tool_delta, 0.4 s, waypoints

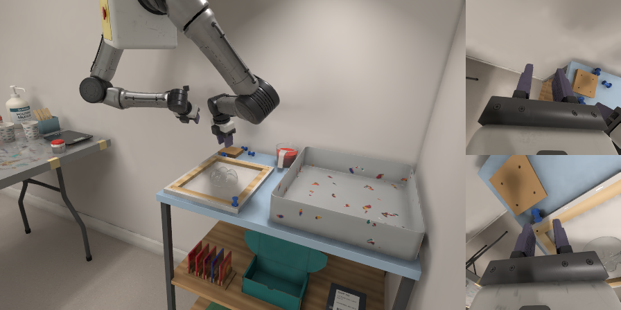R -17 431 1196, 15 96 22, 66 7 -75, 33. L -169 365 1305, 22 61 76, 96 0 -27, 36. Base. Camera 518, 1 38 93, 100 -3 0

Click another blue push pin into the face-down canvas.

R509479520504498459500 L500500500 B500500500
